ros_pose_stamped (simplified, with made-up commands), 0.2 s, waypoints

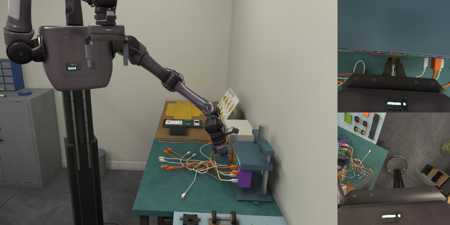R 441 34 592, 0 0 -100, 0 -100 0, 110. L 432 591 85, 20 34 -92, 86 -51 0, 11. Base. Camera 1366 -211 706, -85 44 -29, 45 89 0
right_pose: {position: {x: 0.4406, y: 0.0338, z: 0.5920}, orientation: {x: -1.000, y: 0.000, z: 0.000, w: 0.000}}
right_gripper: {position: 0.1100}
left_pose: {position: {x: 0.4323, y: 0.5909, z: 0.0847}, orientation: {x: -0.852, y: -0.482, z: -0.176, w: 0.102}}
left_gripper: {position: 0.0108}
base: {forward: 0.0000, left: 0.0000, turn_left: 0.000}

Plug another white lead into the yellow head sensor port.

right_pose: {position: {x: 0.4415, y: 0.0349, z: 0.5916}, orientation: {x: -1.000, y: 0.000, z: 0.001, w: -0.001}}
left_pose: {position: {x: 0.4407, y: 0.6051, z: 0.0851}, orientation: {x: -0.850, y: -0.483, z: -0.183, w: 0.105}}
left_gripper: {position: 0.0000}
base: {forward: 0.0001, left: 0.0001, turn_left: 0.000}
